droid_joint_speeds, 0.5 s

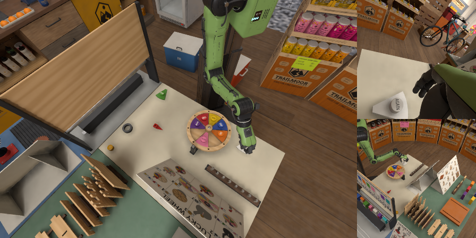R joints 6 0 106 -75 1, 511 -157 70, 0 0 -100, 100 -1 0, 52, tips 15 13 124, 23 80 126, 7 80 125, -10 40 66. Torso joints 829. Base. Camera 672 -500 849, -46 9 -89, 31 95 -6

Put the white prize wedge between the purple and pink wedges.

[0.00, 0.00, 0.00, 0.00, 0.00, 0.46, 0.000, 0.000, 0.000, 0.000, 0.000, 0.000, 0.000, 0.000, 0.000, 0.000, 0.000, 0.000, 0.000, 0.000, 0.000, 0.106]
